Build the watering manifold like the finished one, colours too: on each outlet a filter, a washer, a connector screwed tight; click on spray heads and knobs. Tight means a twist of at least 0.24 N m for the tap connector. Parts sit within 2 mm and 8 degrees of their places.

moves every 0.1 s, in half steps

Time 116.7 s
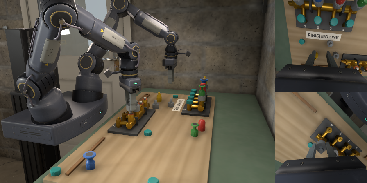C516 R487585481500600500458500591033e439489430 L541579565500600500466500406037e476479582

R498522500
R500524502
R498518502
R498510500
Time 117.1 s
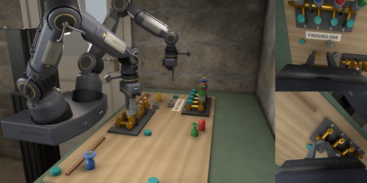C516 R487590481500600500458500591033e442491430 L541579565500600500466500406037e476479582

hold
hold
hold
R498504500500534498500
R498504500500572498500
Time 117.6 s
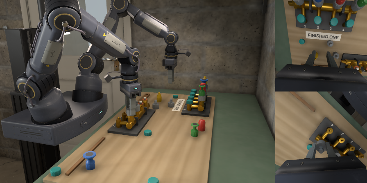C516 R487590481500600500467500594033e442491431 L541579565500600500466500406037e476479582

R498504500500598500500
R498504500500612500500
R498504500500620498500
R498504500500622498500
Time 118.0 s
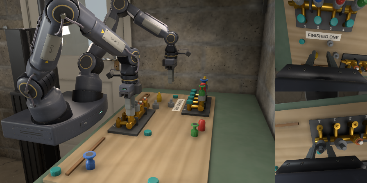C516 R487590481500600500545500589033e440486437 L541579565500600500466500406037e476479582

R498502500500620500500
R498502500500620500500
R498502500500620500500
R498502500500620500500
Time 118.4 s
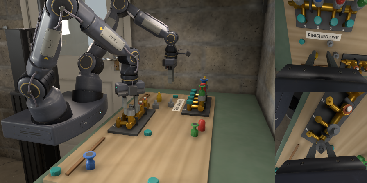C516 R487590481500600500598500522033e439482443 L541579565500600500466500406037e476479582

R498502500500620500500
R498502500500620500500
R498502500500624500500
R498502500500622500500
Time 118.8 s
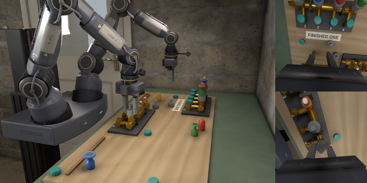C516 R487590481500600500578500438033e437479450 L541579565500600500466500406037e476479582

R498502500500620500500
R498502500500620500500
R498502500500620500500
R498502500500618498500
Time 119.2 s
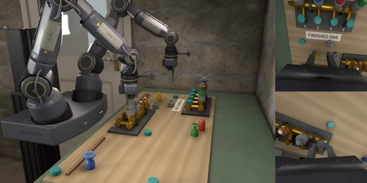C516 R487590481500600500501500400033e436476457 L541579565500600500466500406037e476479582

R498502500500620498500
R498502500500620500500
R498502500500620500500
R498502500500620498500
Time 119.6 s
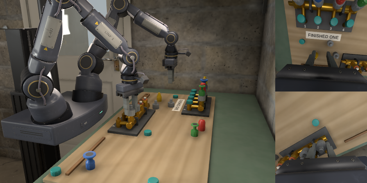C516 R487590481500600500422500437033e435475465 L541579565500600500466500406037e476479582

R498502500500620498500
R498502500500622500500
R498502500500622498500
R498502500500620498500
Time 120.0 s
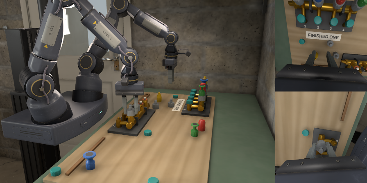C516 R487590481500600500402500521033e434474475 L541579565500600500466500406037e476479582

R498502500500620498500
R498502500500618498500
R498502500500604500500e499506542
R498502500500586500500
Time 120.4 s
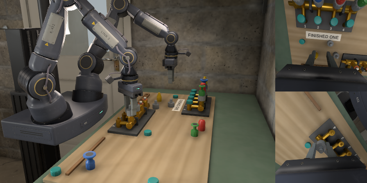C516 R487590481500600500451500587033e433475485 L541579565500600500466500406037e476479582

R498500500500550498500
hold
R498500500500504500500
hold
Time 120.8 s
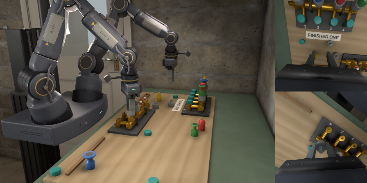C516 R487590481500600500472500596033e432475488 L541579565500600500466500406037e476479582

hold
R498500500500500500512
hold
hold
hold
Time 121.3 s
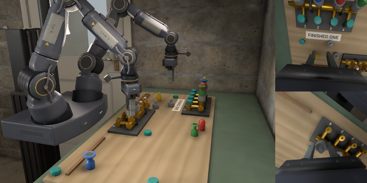C516 R487590481500600500472500596045e432475488 L541579565500600500466500406037e476479582

hold
hold
R498500498500494498500
R498500498500466498500
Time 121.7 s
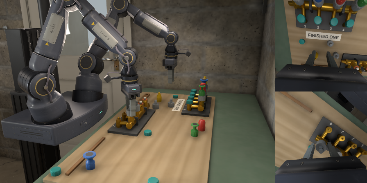C516 R487590481500600500467500595045e432475488 L541579565500600500466500406037e476479582

R498498500500432500500
R496498499500404500500
R496498499500390500500
R498498500500384500500
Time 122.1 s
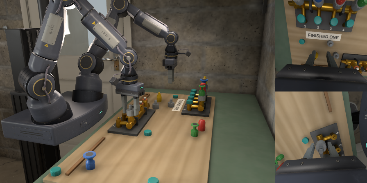C516 R487590481500600500412500548045e433474479 L541579565500600500466500406037e476479582

R498498500500382500500
R498498500500382500500
R498500500500382500500
R498500500500384500500
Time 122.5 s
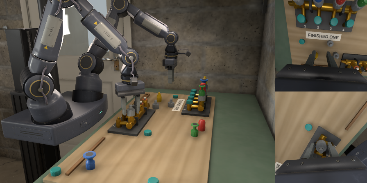C516 R487590481500600500408500461045e434474469 L541579565500600500466500406037e476479582

R498500500500384500500
R498498500500382500500
R498498500500382500500
R498498498500382500500
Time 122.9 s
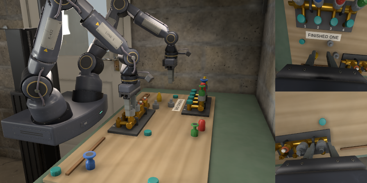C516 R487590481500600500471500404045e435476461 L541579565500600500466500406037e476479582

R496500499500382500500
R498500500500380500500
R498500500500380500500
R498498500500380500500
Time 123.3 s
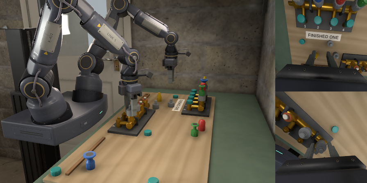C516 R487590481500600500557500418045e437478453 L541579565500600500466500406037e476479582

R496498499500380500500
R498500500500382500500
R498500500500382500500
R498500500500382500500
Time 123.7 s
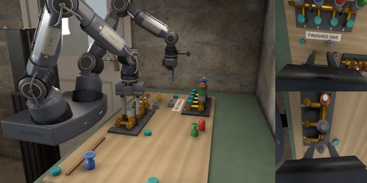C516 R487590481500600500600500492045e438481446 L541579565500600500466500406037e476479582

R498498500500382500500
R498498500500380500500
R498500500500380498500
R498500500500382498500
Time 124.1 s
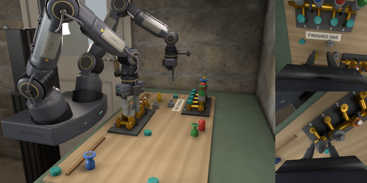C516 R487590481500600500568500573045e440485439 L541579565500600500466500406037e476479582

R498500500500382500500
R498498500500380500500
R498500500500382500500
R498500500500394500500
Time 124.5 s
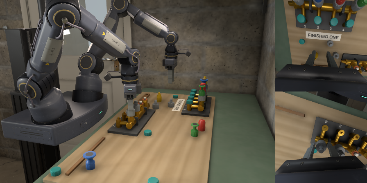C516 R487590481500600500488500599045e441489433 L541579565500600500466500406037e476479582

R496500499500414500460
R498498500500452498460
R498498500500482500460
hold
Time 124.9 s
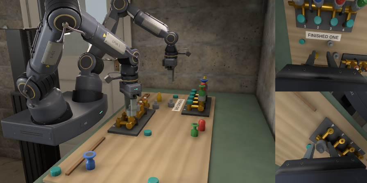C516 R487590481500600500458500591036e442492430 L541579565500600500466500406037e476479582

hold
R498500500500502498490
R498500500500506498490
R498500500500534500490
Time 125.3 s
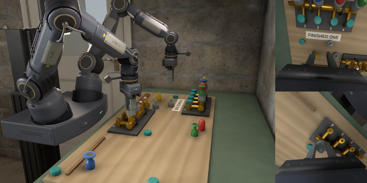C516 R487590481500600500462500593033e442491430 L541579565500600500466500406037e476479582

R498500500500570500500
R498500500500596500500
R498500500500612500500
R498500500500616500500
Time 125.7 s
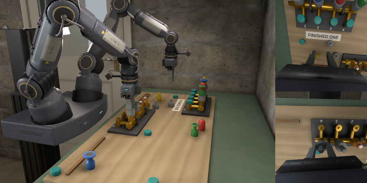C516 R487590481500600500535500594033e441487435 L541579565500600500466500406037e476479582

R498500500500618500500
R498500500500618500500
R498500500500620500500
R498500500500620500500
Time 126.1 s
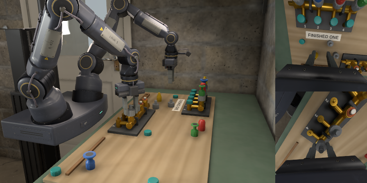C516 R487590481500600500595500531033e439483442 L541579565500600500466500406037e476479582

R498500500500618500500
R498500500500618500500
R498500500500618500500
R498500500500620500500
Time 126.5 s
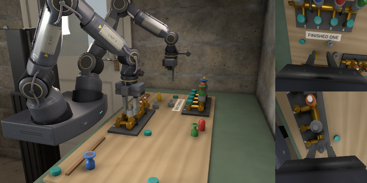C516 R487590481500600500584500446033e438480449 L541579565500600500466500406037e476479582

R498500500500618500500
R498500500500618498500
R498500500500618498500
R498500500500618500500
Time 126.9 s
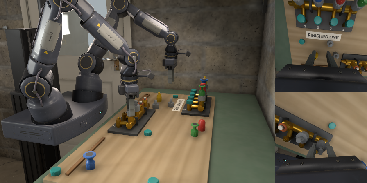C516 R487590481500600500511500401033e436477456 L541579565500600500466500406037e476479582

R498500500500618498500
R498500500500620498500
R498500500500618500500
R498500500500618500500
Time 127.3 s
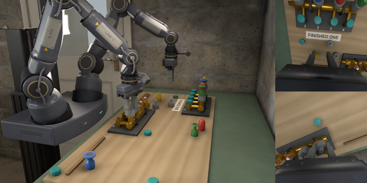C516 R487590481500600500429500429033e435475464 L541579565500600500466500406037e476479582

R498500500500620498500
R498500500500618498500
R498500500500618500500
R498500500500620498500
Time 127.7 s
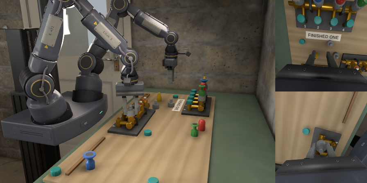C516 R487590481500600500400500510033e434474473 L541579565500600500466500406037e476479582

R498500500500620498500
R498500500500620498500e497502542
R498500500500616498500
R498500500500602500500
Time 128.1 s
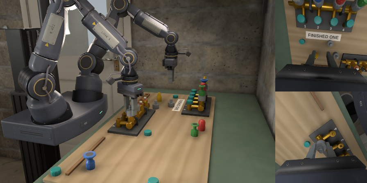C516 R487590481500600500444500583033e433475482 L541579565500600500466500406037e476479582

R498500500500584500500
R498500500498548500500
R498500500498518500500
hold
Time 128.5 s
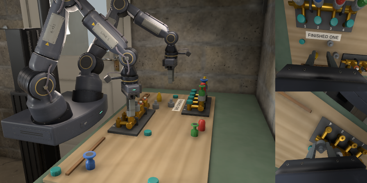C516 R487590481500600500472500596033e433475488 L541579565500600500466500406037e476479582

hold
R498500500500498500512
hold
hold
hold
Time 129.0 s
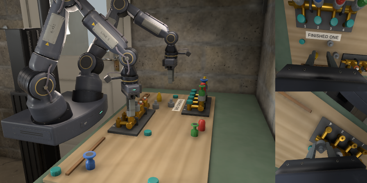C516 R487591481500600500472500596037e433475488 L541579565500600500466500406037e476479582

hold
hold
R498498498500494498500
R496498497500466500500
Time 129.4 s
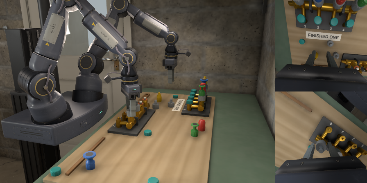C516 R487591481500600500467500594045e433475487 L541579565500600500466500406037e476479582

R496500499500432500500
R498500500500406500500
R498498500500390500500
R498498500500382500500
